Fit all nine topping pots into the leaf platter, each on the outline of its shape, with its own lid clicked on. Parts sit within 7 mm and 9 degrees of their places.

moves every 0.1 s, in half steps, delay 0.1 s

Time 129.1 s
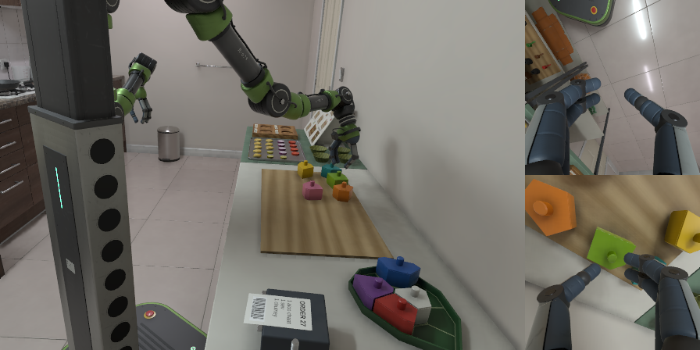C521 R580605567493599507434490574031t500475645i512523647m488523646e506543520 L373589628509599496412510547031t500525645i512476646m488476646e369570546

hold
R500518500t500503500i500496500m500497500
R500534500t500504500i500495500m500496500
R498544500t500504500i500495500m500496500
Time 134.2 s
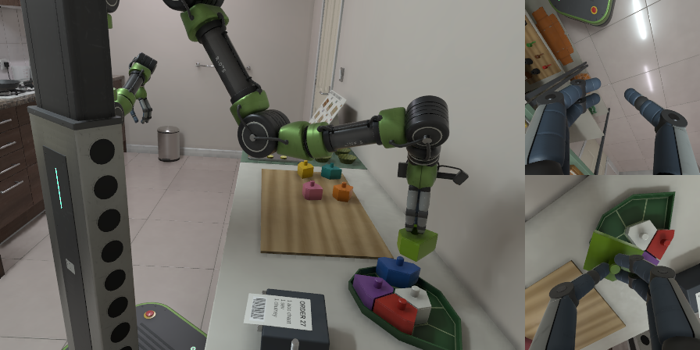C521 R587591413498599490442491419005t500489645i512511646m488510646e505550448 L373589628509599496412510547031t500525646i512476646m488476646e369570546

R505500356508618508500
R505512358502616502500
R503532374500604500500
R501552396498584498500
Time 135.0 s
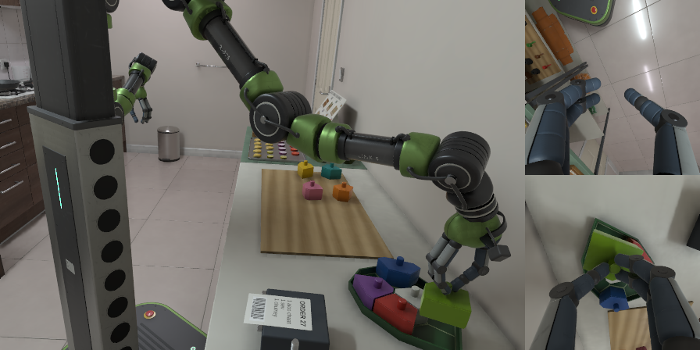C521 R588601380490599502401490496005t500489645i512511646m488510646e510539433 L373589628509599496412510547031t500525646i512476646m488476646e369570546

hold
hold
hold
hold
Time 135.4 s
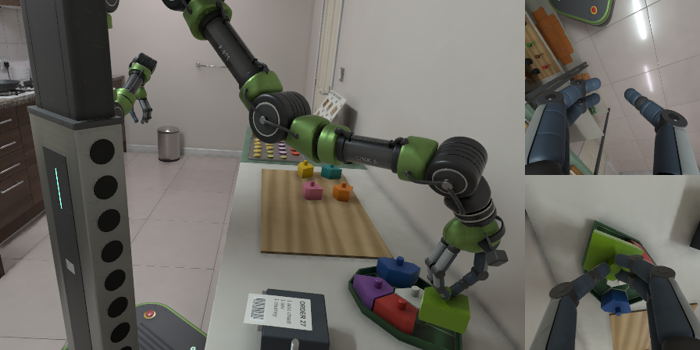C521 R588602380490600501401490497005t500489645i512511646m488510646e509540434 L373589628509599496412510547031t500525646i512476646m488476646e369570546

hold
R498496502
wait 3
R498506502498504502500
R500514502494508504500
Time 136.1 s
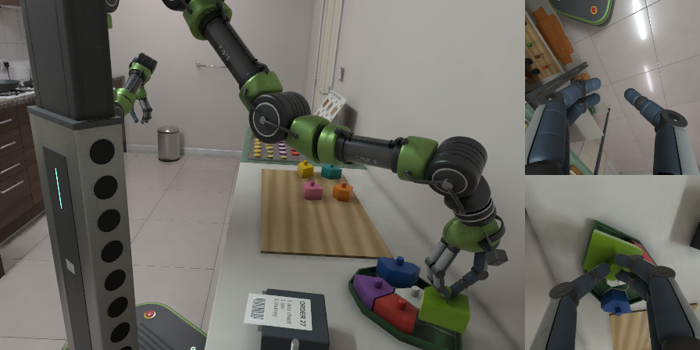C521 R589602380490600501401490497005t500489645i512511646m488510646e509540434 L373589628509599496412510547031t500525646i512476646m488476646e369570546

R500524504
R498530502
R498538502
R498544500500502500500i500492497
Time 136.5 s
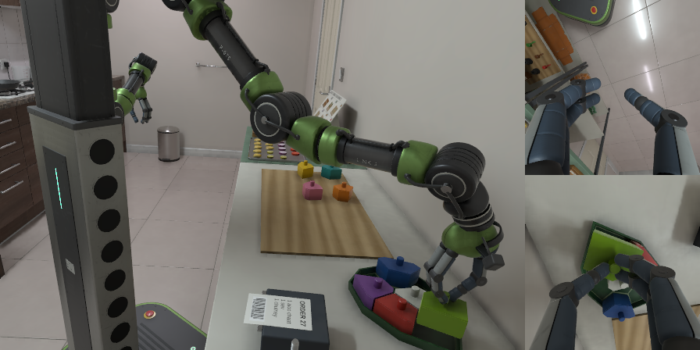C521 R589607381488599499401488500005t500489645i512511646m488510646e510540435 L373589628509599496412510547031t500525645i512476646m488476646e369570546

R498542500
R496538500
R496526500
R498518500
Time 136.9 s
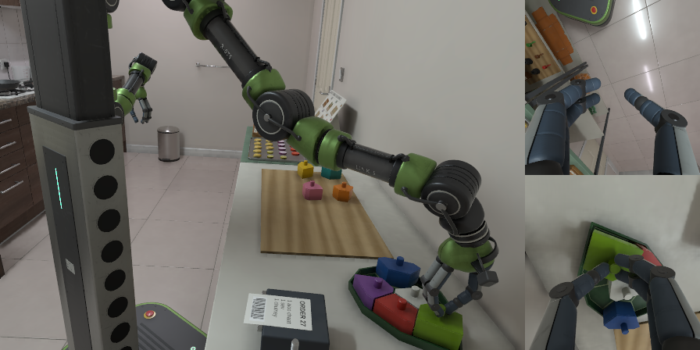C521 R589614381488599499401488501005t500489645i512511646m488510646e512538434 L373589628509599496412510547031t500525646i512476646m488476646e369570546

R498508500
hold
hold
hold
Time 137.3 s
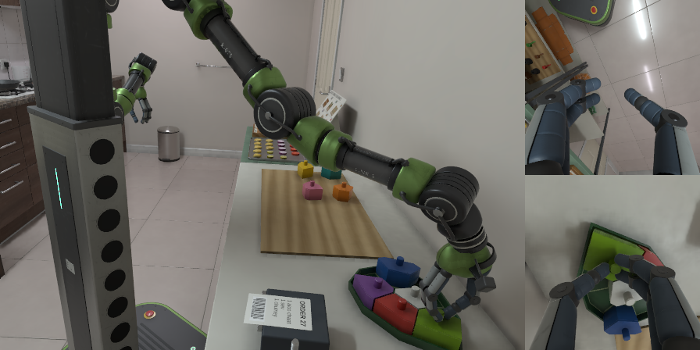C521 R589615381488599499401488501005t500489645i512511646m488510646e512537433 L373589628509599496412510547031t500525646i512476646m488476646e369570546

R498504502t500505498i500494497m500495498
Rt500502499i500498499m500498499
R496506502t500499500i500501500m500501500
R496504500t500497500i500502500m500502500
R496494500t500496500i500503500m500503500
R496478504500498500500t500495500i500504500m500504500
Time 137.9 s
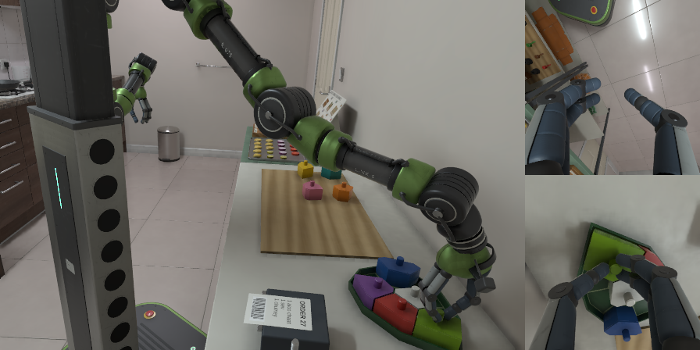C521 R589616381488599499401488501009t500486645i512514646m488512646e512537433 L373589628509599496412510547031t500525646i512476646m488476646e369570546

R496452520500494500500t500489500i500511500m500513500
R496434544500488500500i500510500
R492442584500480500500t500493501i500507501m500508501
R489462620500470500500
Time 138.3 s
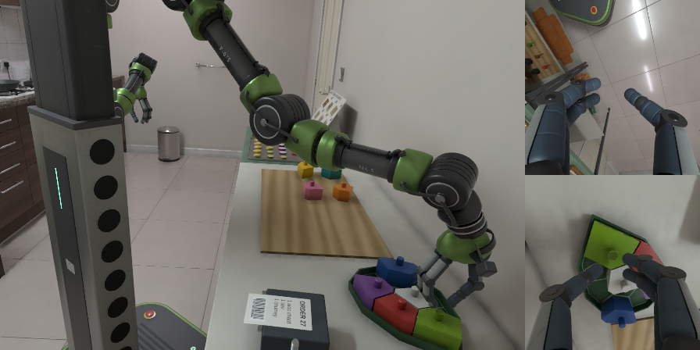C521 R589607387489599498401488495030t500476645i512523646m488523646e508544439 L373589628509599496412510547031t500525646i512476646m488476646e369570546

R487482648502462500500
R487492664502458500500i500499500
R487498670502456500500
R487498672502456500500
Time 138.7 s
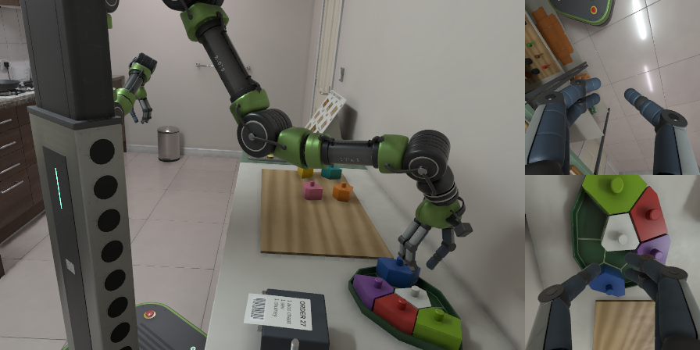C521 R587605412490599495404489473031t500475646i512524647m488524647e501554452 L373589628509599496412510547031t500525646i512476646m488476646e369570546

R485498672502456500500
R485498672502456502500
R485500672502456502500
R485498670502456502500
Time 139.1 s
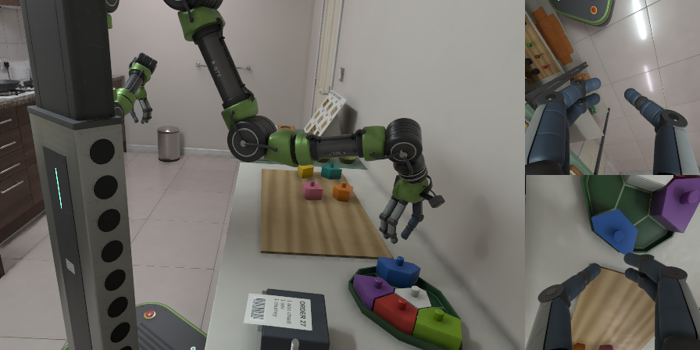C521 R585605441491599493414488450031t500475646i512523647m488524647e495560464 L373589628509599496412510547031t500525646i512476646m488476646e369570546

R487498670502456500500
R487498670502456500500
R485498670504456500500
R485498670504456500500
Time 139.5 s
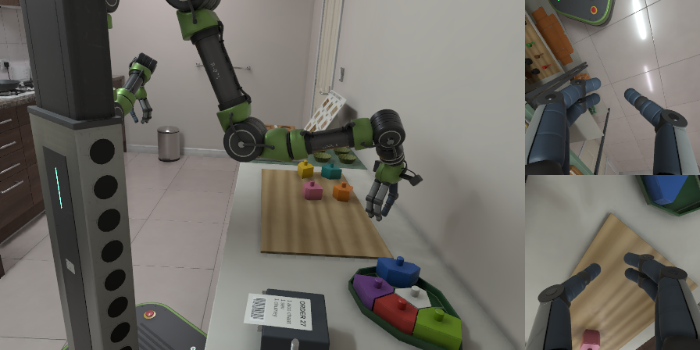C521 R584605469492599491430488430031t500475646i512523647m488524647e491563473 L373589628509599496412510547031t500525646i512476646m488476646e369570546

R485498668502456500500
R485498668502456500500
R487498668502456500500
R487498670502456500500
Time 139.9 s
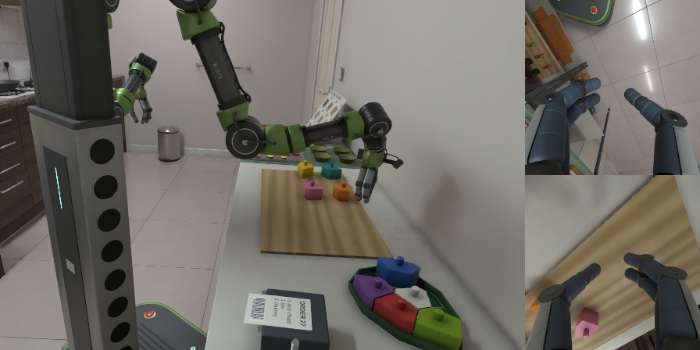C521 R582605497495599490450489414031t500475646i512523647m488524647e491563480 L373589628509599496412510547031t500525646i512476646m488476646e369570546

R485498670502456500500
R485498668502458500500
R485496658502460500500
R487498642502464500500
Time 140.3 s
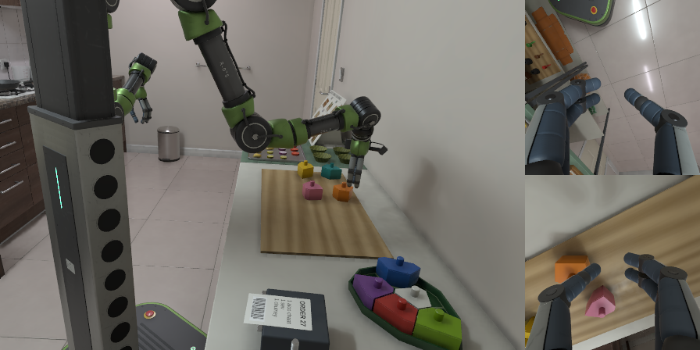C521 R580605525497599489472488405031t500475646i512523647m488524647e495560489 L373589628509599496412510547031t500525646i512476646m488476646e369570546

R489496606502472500500
R494498568502482500500
R496498534
hold
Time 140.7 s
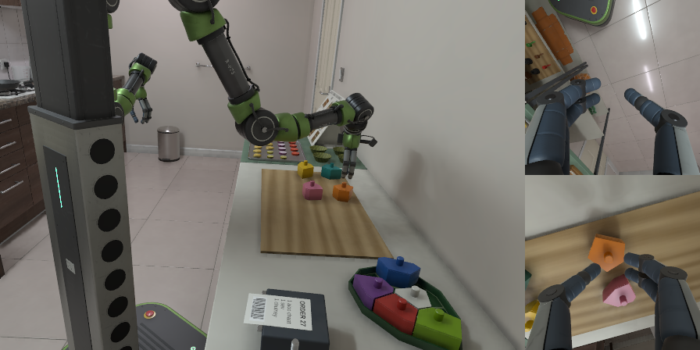C521 R579605540498599489485489402031t500475646i512523647m488524647e498558495 L373589628509599496412510547031t500525646i512476646m488476646e369570546

hold
R498498498502500500500
hold
hold
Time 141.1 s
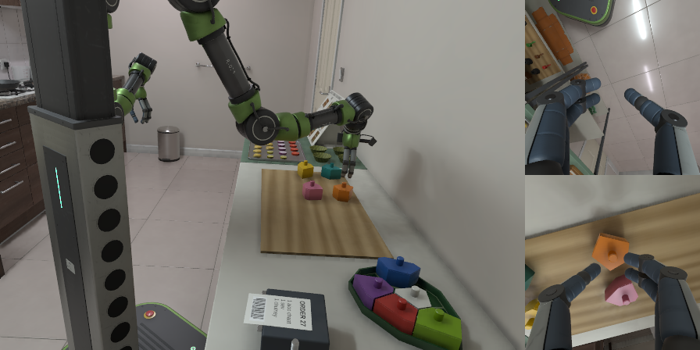C521 R579605540498599490485490402031t500475646i512523647m488524647e498558495 L373589628509599496412510547031t500525645i512476646m488476646e369570546

R496518498t500505500i500494500m500494500
R496538498
R496548498t500505500i500494500m500494500
R498542498t500506500i500494500m500494500
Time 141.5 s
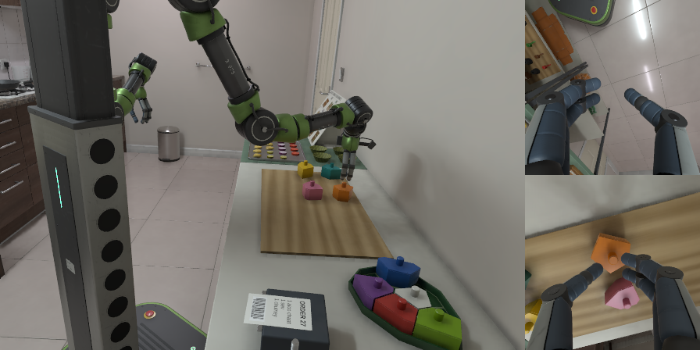C521 R578610540498599490485490402021t500480646i512518647m488519647e497558495 L373589628509599496412510547031t500525646i512476646m488476646e369570546

R498530498t500505500i500494500m500494500
R498518498t500505500i500494500m500494500
Rt500506500i500494500m500494500
Rt500505500i500494500m500494500
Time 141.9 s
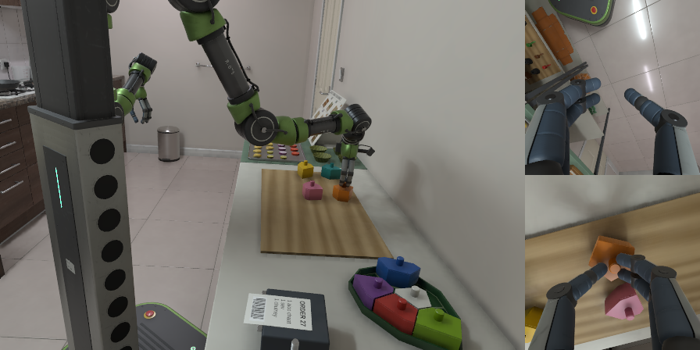C521 R578614540498599490485490402011t500485646i512513647m488513647e497558495 L373589628509599496412510547031t500525645i512476646m488476646e369570546

Rt500503500i500496500m500497500
Rt500504498i500496498m500496498
Rt500507496i500494496m500494496
Rt500510495i500492496m500492496
hold
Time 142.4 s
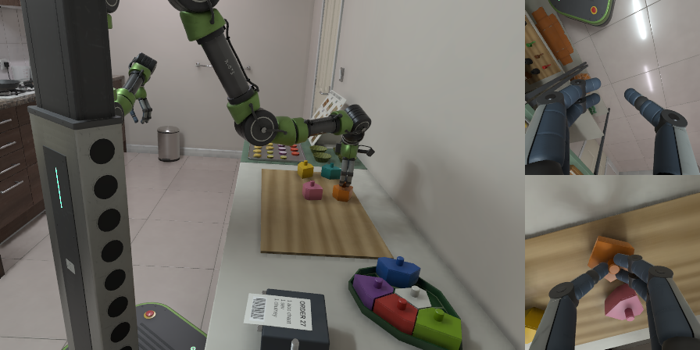C521 R578614540498599490485490402005t500488645i512510646m488510646e497559495 L373589628509599496412510547031t500525646i512476646m488476646e369570546

hold
hold
hold
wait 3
R498486498
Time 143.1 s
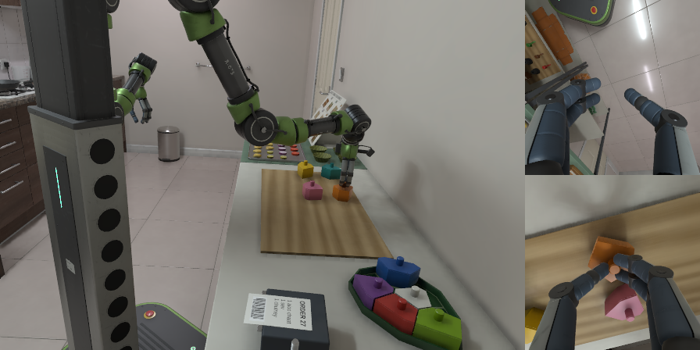C521 R578614540498599490485490402005t500488645i512510646m488510646e497559495 L373589628509599496412510547031t500525646i512476646m488476646e369570546

R498470494
R498438480500504500500
R498414460500508500500
R500400422500516500500
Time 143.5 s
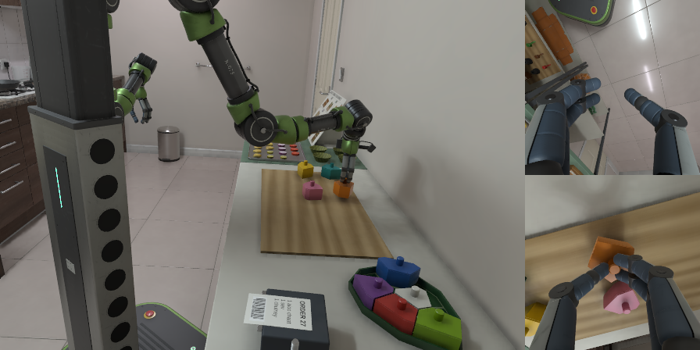C521 R579606538498599490483490402005t500488645i512510647m488510646e497559494 L373589628509599496412510547031t500525646i512476646m488476646e369570546

R501406386500522500500
R501432358500528502500
R501462344502532502500
R501484338500534502500
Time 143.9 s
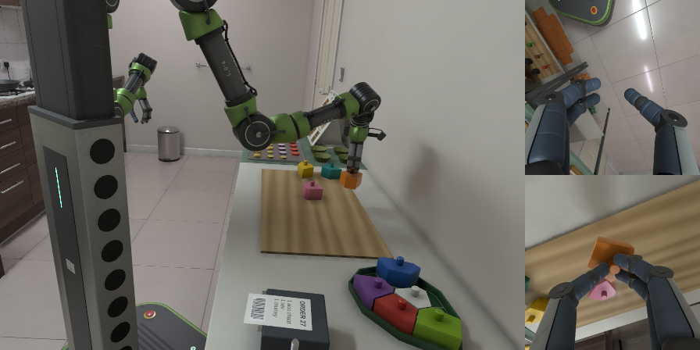C521 R579594517497600491470491405005t500488645i512510647m488510646e495561486 L373589628509599496412510547031t500525646i512476646m488476646e369570546

R501494336500534500500
R501498338500534500500
R499498338500534500500
R499498338500534500500
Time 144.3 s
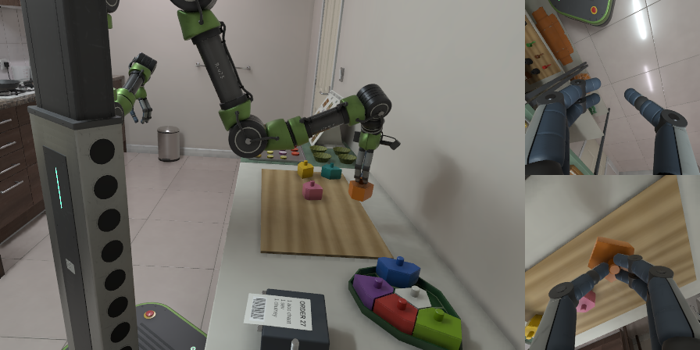C521 R580594490495600493451492413005t500488645i512510647m488510646e491563478 L373589628509599496412510547031t500525645i512476646m488476646e369570546

R499498336500534500500
R499500336498534500500
R501498336498534500500
R501498338498534500500
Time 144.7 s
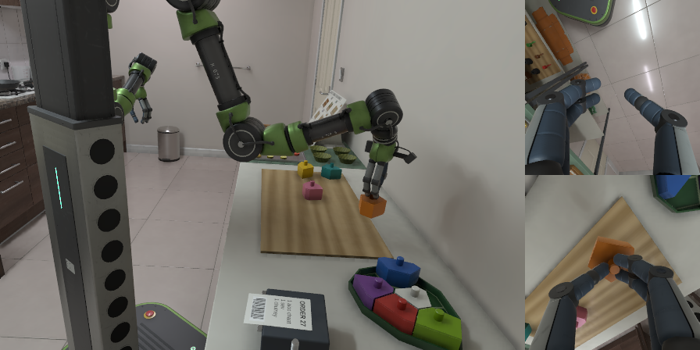C521 R580594463494600495435492424005t500488645i512510647m488510646e491562470 L373589628509599496412510547031t500525646i512476646m488476646e369570546

R501498338500534500500
R499498338500534500500
R499498336500534500500
R499496340498534498500
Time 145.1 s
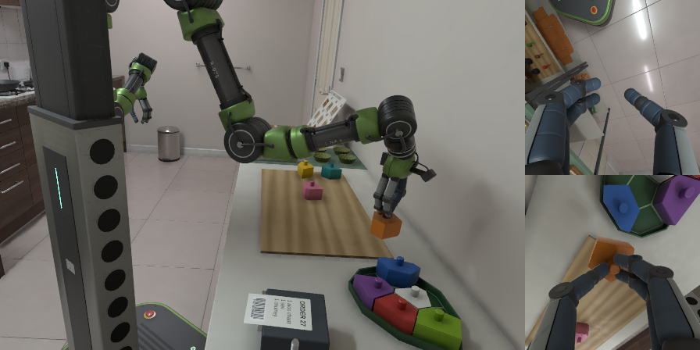C521 R580594436492600497422492438005t500488645i512510647m488510646e495560460 L373589628509599496412510547031t500525645i512476646m488476646e369570546

R499498348498532498500
R497502374498526498500
R496506404500520498500
R496522444500512500500
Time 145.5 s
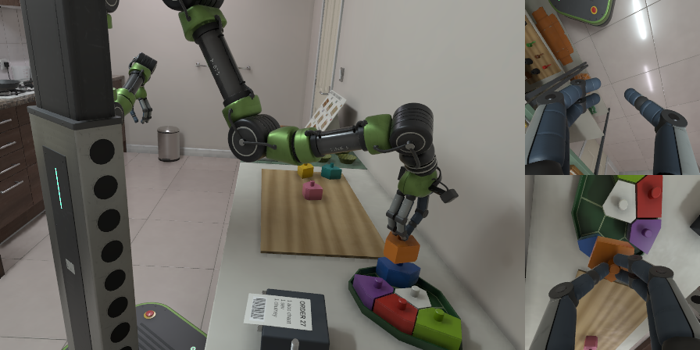C521 R581595414492600498413492452005t500488645i512510647m488510646e498556451 L373589628509599496412510547031t500525646i512476646m488476646e369570546

R498536474
R498538492498502500500
R498530498
R496516500
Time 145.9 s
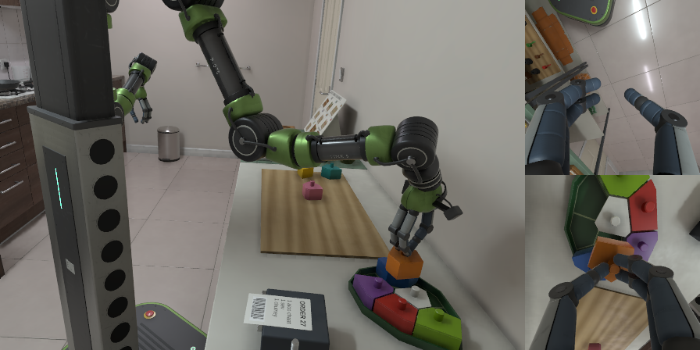C521 R581600410492600498411492454005t500488645i512510647m488510646e498555450 L373589628509599496412510547031t500525646i512476646m488476646e369570546

hold
R498500500
R498498500
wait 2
R496506500502502496500
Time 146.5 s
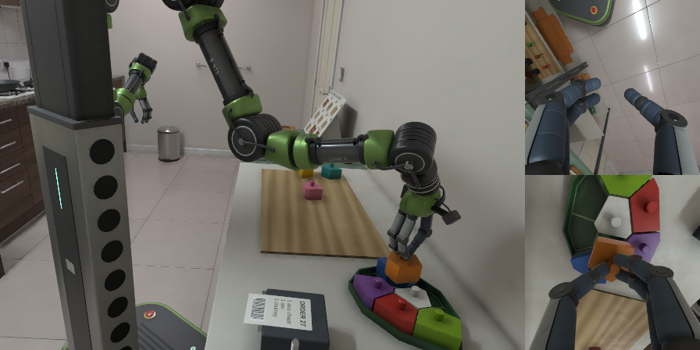C521 R581602410492600498411492454005t500488645i512510647m488510646e497556450 L373589628509599496412510547031t500525645i512476646m488476646e369570546

R494516500
R494528500502502496500
R494534500
R496540500
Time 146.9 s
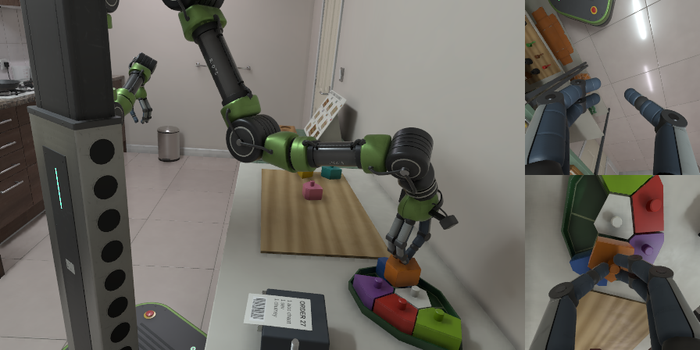C521 R580606410494600499411494455005t500488645i512510647m488510646e496556451 L373589628509599496412510547031t500525646i512476646m488476646e369570546

R496544500
R498542500
R498538500
R498528500500500498500
